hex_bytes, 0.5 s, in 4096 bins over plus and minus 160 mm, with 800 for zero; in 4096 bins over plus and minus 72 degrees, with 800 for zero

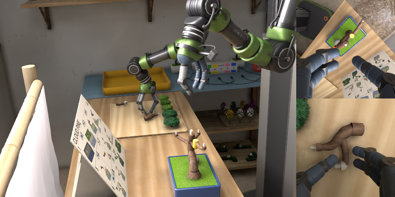R -45 692 1713, -8 96 -26, -89 -18 -41, 24, tips 0 -22 145, 12 20 147, -12 20 147. L 116 348 1024, 8 99 13, -72 15 -68, 21, tips 0 20 145, 12 -18 147, -12 -18 146. Base. Camera 734, -2 34 94, 100 6 0

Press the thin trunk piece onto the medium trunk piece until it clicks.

7FF7F986B800800800ED38008388048007AC8018007AF801800800800800800800D63800800800800800800800800800800800800
